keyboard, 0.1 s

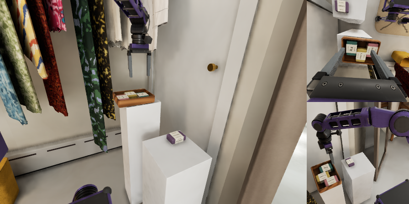R -63 127 671, 1 100 0, -89 0 -46, 80. Camera 1070, 1 38 93, 100 -3 0

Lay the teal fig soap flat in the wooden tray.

> a1 r2 s1
